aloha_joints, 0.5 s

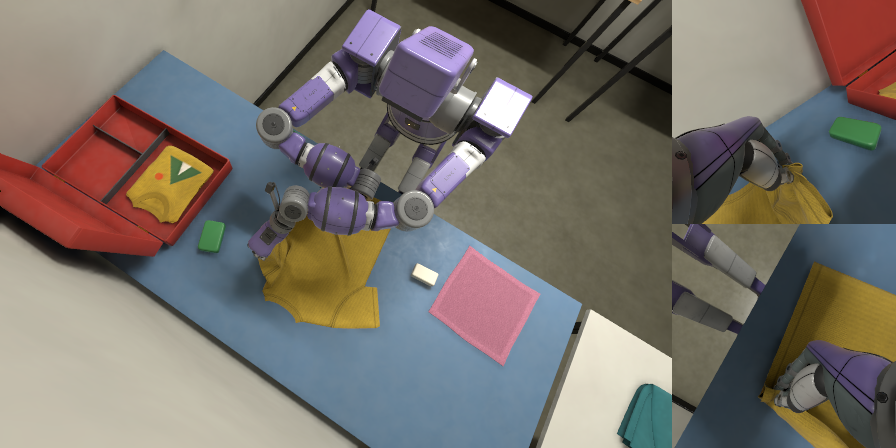R joints 108 24 -100 121 83 -100 16, 304 -106 841, -14 -82 -56, 0 56 -83, 0, tips 15 41 125, 23 53 126, 4 53 125, -13 47 122. L joints 111 -6 -84 61 48 -67 67, 625 -176 915, 0 -14 -99, -99 14 -2, 0, tips 15 -40 124, 22 -51 126, 3 -48 126, -13 -47 122. Torso joints 381. Base. Camera 777 87 1899, -31 -11 -94, -53 84 8
[1.944, -0.103, -1.464, 1.058, 0.846, -1.163, 1.164, 0.00, 0.015, -0.040, 0.124, 0.022, -0.051, 0.126, 0.003, -0.048, 0.126, -0.013, -0.047, 0.122, 1.893, 0.419, -1.748, 2.115, 1.443, -1.746, 0.271, 0.00, 0.015, 0.041, 0.125, 0.023, 0.053, 0.126, 0.004, 0.053, 0.125, -0.013, 0.047, 0.122, 0.381, 0.000, 0.000, 0.000]

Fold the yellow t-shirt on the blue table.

[1.944, -0.103, -1.464, 1.058, 0.846, -1.162, 1.164, 0.00, 0.020, -0.079, 0.102, 0.018, -0.026, 0.113, 0.006, -0.036, 0.118, -0.013, -0.047, 0.122, 1.899, 0.364, -1.764, 2.104, 1.420, -1.677, 0.287, 0.00, 0.017, 0.066, 0.114, 0.019, 0.037, 0.120, 0.005, 0.046, 0.122, -0.013, 0.047, 0.122, 0.381, 0.000, 0.000, 0.000]
